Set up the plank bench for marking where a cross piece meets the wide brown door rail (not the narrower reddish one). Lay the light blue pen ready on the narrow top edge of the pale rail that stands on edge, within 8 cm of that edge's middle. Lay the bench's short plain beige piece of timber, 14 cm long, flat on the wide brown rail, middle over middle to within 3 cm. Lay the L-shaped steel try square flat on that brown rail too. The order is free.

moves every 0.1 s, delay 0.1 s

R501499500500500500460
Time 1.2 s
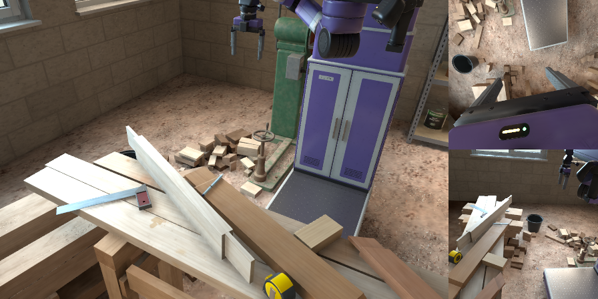C533 R521611604500600500586500450110e581564660

R499500494500500500460
R497503485500500500460
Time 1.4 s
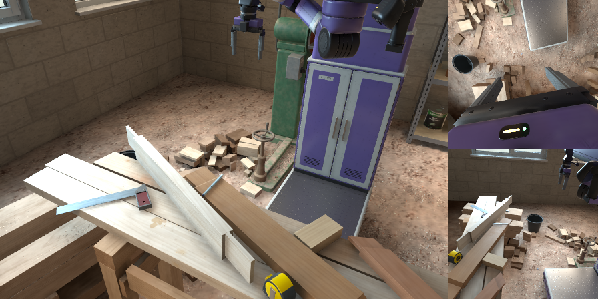C533 R521611603500600500586500450106e581564660

R494507472500500500460
R490510460500500500460e466493487
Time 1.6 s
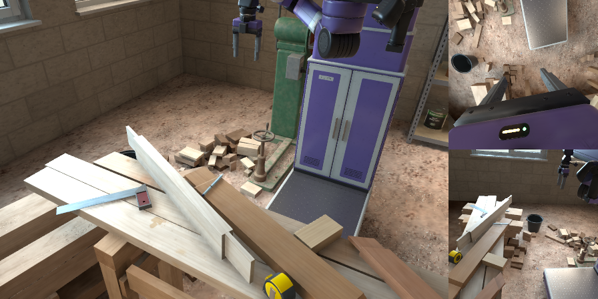C533 R519613598500600500586500450066e576564658

R487512452500500500470e458490481
R487512449
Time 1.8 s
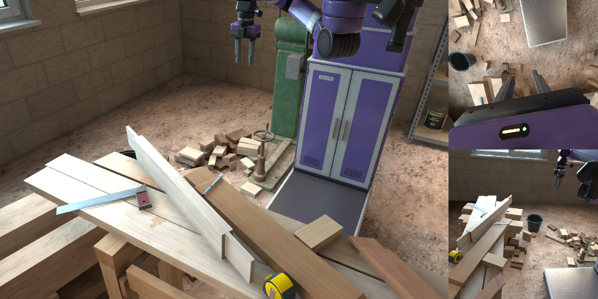C533 R516616587500600500586500450036e566561654

R487513447
R487513447e454497471
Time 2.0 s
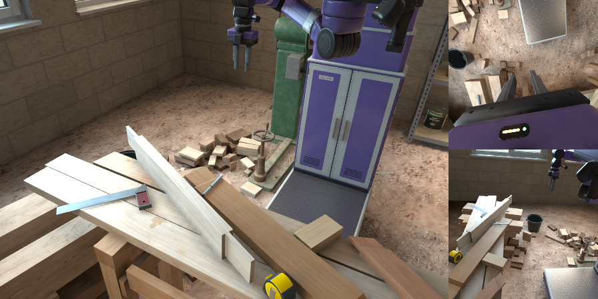C533 R513619576500600501586500450036e556561649

R487513448e456496467
R487512448e458498465
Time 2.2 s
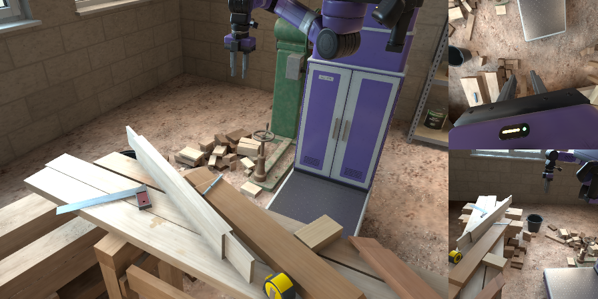C533 R510622565500600501586500450036e546559641

R488513447e459501461
R487513448e461503458
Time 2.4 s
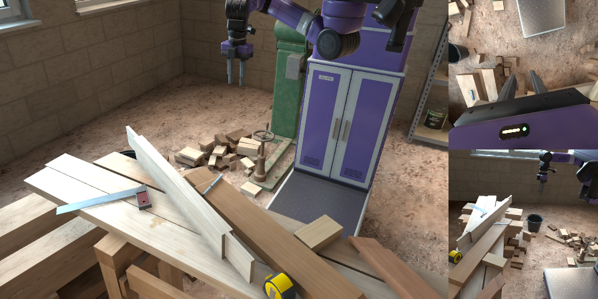C533 R507625553501600500586500450036e536559633

R487512448e464504457
R487512448e467505454
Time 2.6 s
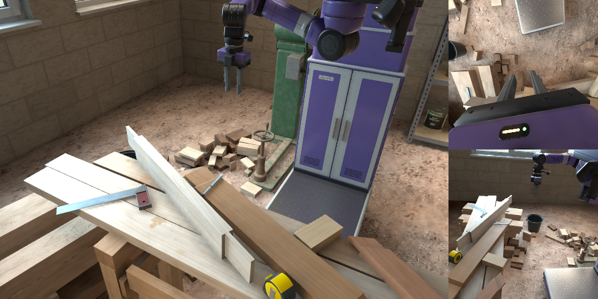C533 R504628542501600501586500450036e528560623

R487513448e471507455
R487513448e474508453
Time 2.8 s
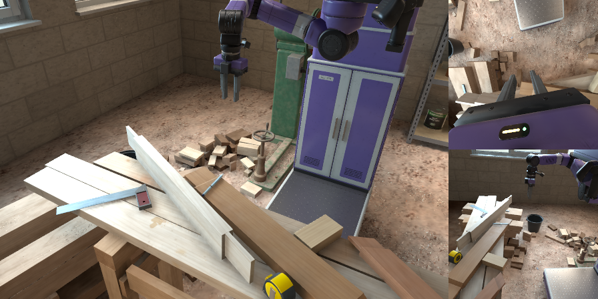C533 R501631530501600501586500450036e521562613

R487513448e477508451
R488513448e480509450
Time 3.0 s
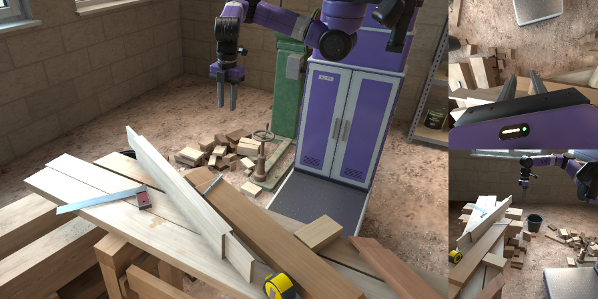C533 R498634519501600500586500450036e516563602

R487512448e483511450
R487512448e487510450
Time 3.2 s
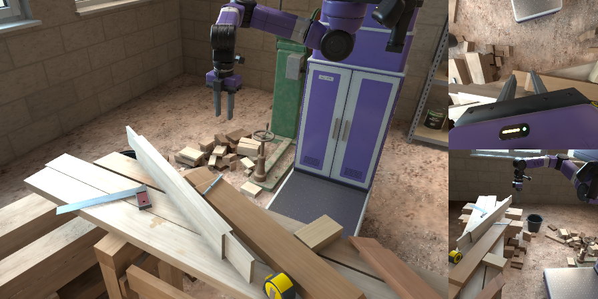C533 R495637507501600500586500450036e512566591

R487513449
R487512450
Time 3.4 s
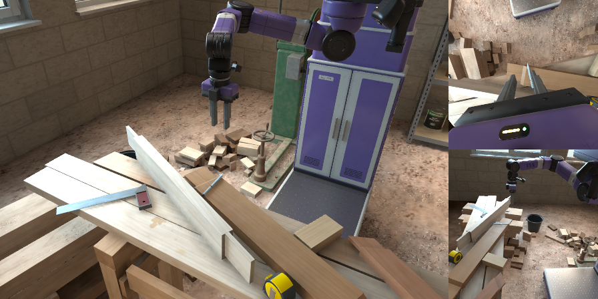C533 R492640496501600500586500450036e509568579

R490509459
R493506471
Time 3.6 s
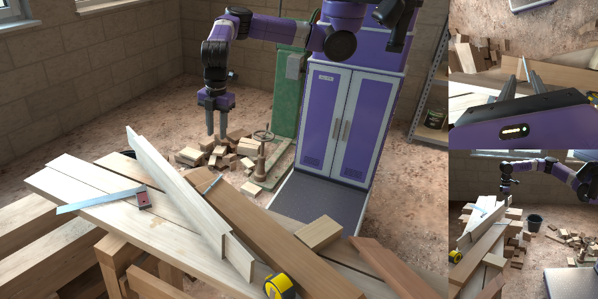C533 R489643487501600501586500450036e508571569

R495503484e500502484
R498501494
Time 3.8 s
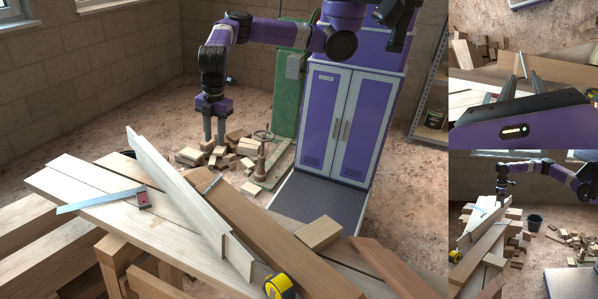C533 R488644483501600500586500450036e508572565

R500498499
hold
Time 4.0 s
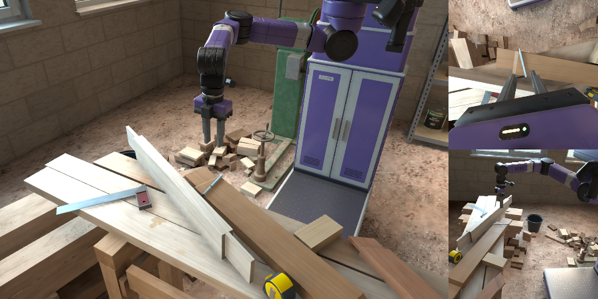C533 R488644482500600500586500450036e508572565

hold
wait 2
R501497501
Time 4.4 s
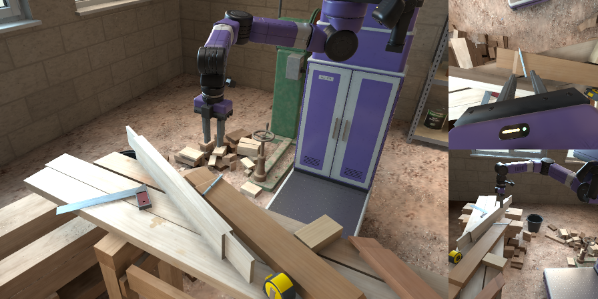C533 R488644482500600500586500450036e508572565

hold
hold
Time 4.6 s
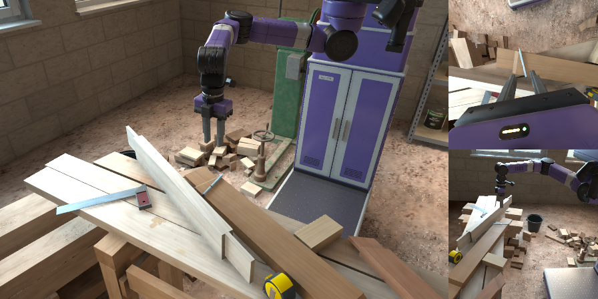C533 R488643482500600500586500450036e508571565

hold
R501501500
R501507500e500507500
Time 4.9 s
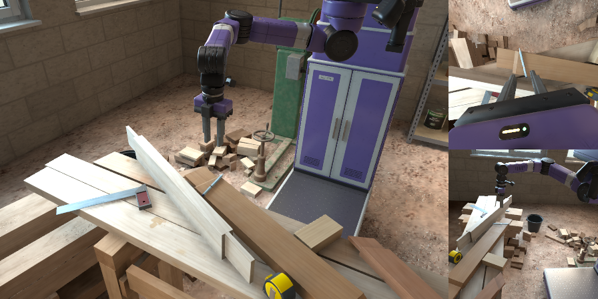C533 R488643482500600500586500450036e508572565

R501514500e500514500
R501520501e500520500
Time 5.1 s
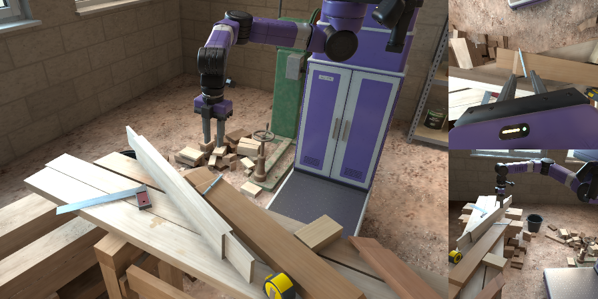C533 R488646482500600500586500450036e508575565

R501523501e500523500
R501523500e500524500
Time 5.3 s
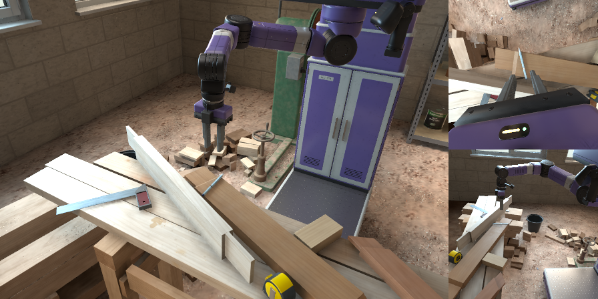C533 R488651482500600500586500450036e508580565

R501521500e500523500
R501520500e500522500
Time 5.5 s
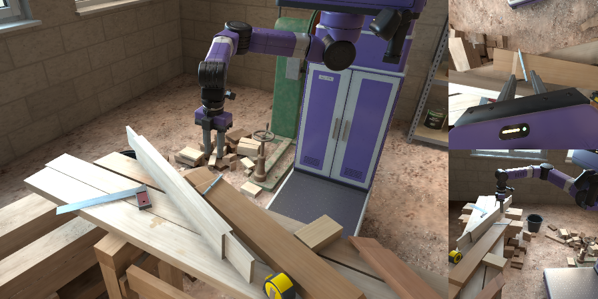C533 R488657482500600500586500450036e508585565

R500519500e500521500
R500518500e500520500
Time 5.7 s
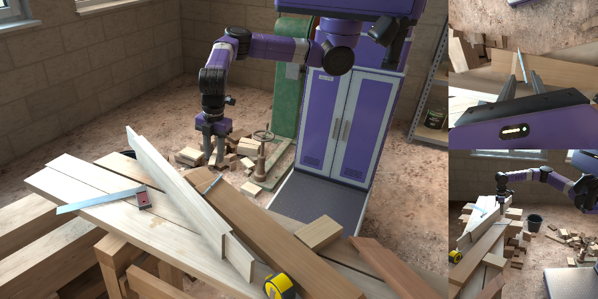C533 R488661482500600500586500450036e508590565

R501518500e500519500
R501517501e500518500
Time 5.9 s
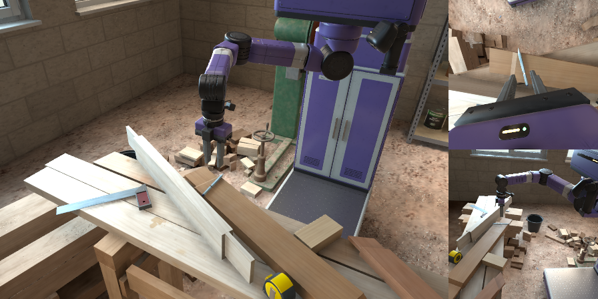C533 R488666482500600500586500450036e508594565

R501514501e500517500
R501507500e501512500
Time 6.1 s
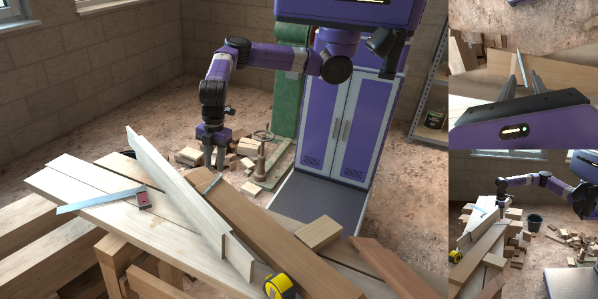C533 R488670482500600500586500450036e508598565

R501501500
hold
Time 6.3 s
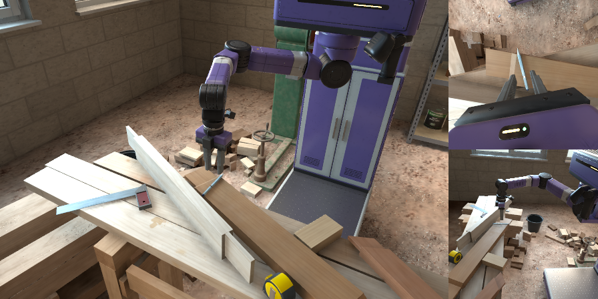C533 R488671482500600500586500450036e508599565

hold
hold
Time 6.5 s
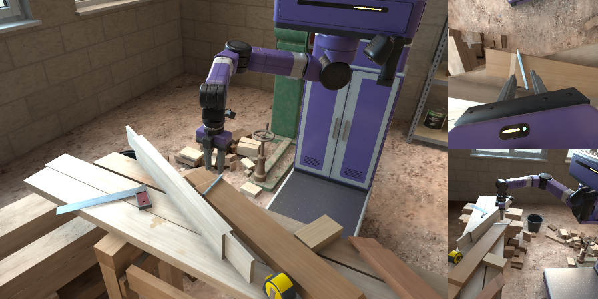C533 R488671482500600500586500450036e508599565

hold
R499508499
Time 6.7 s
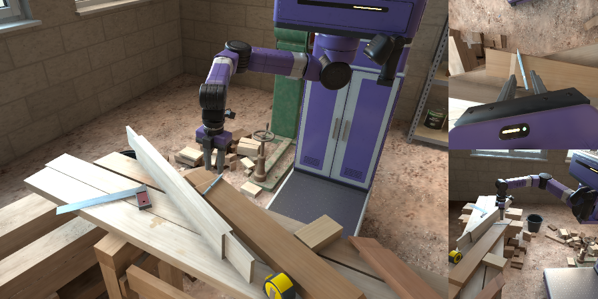C533 R488671482500600500586500450036e508599565

R499518498
R499526498
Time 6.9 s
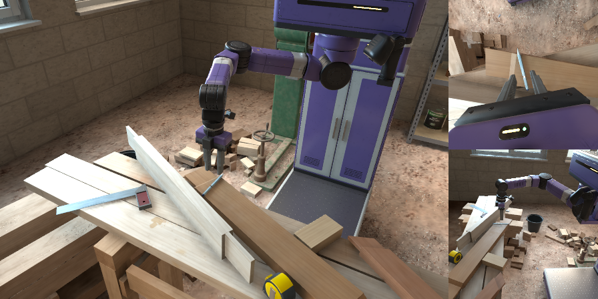C533 R487674482500600500586500450036e508601565

R499528499
R499524499e499511498
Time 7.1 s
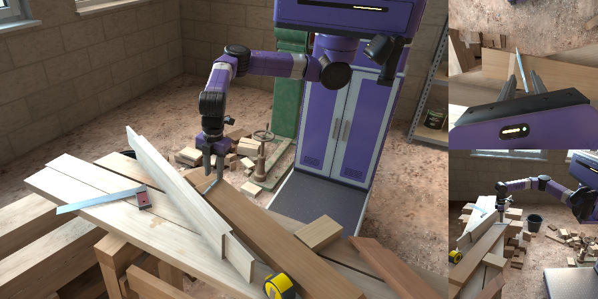C533 R487680482500600500586500450036e508605564

R500515500500499501500
R501506500
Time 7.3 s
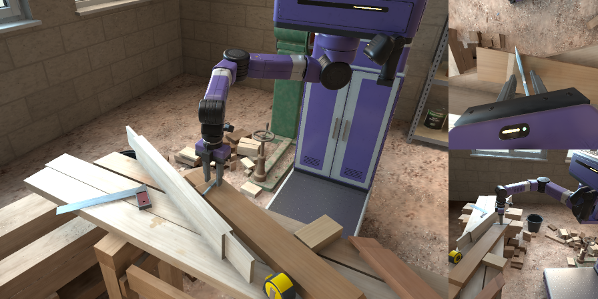C533 R487685481500600500586500450036e508606564

R501502500500500500500
hold
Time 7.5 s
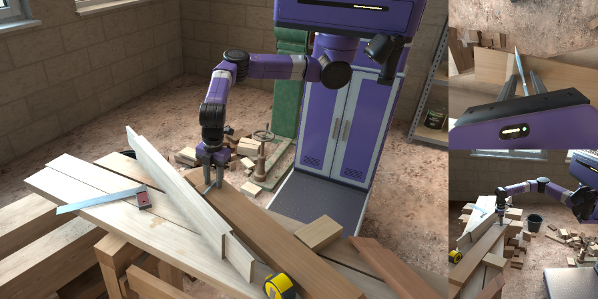C533 R487686481500600500587500450036e508607563

R500499500500500500471
hold
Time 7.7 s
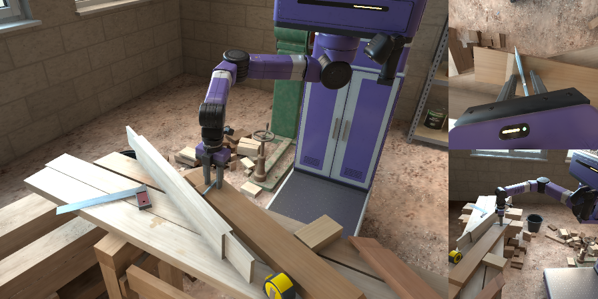C533 R487686481500600500587500450036e508607563

hold
hold
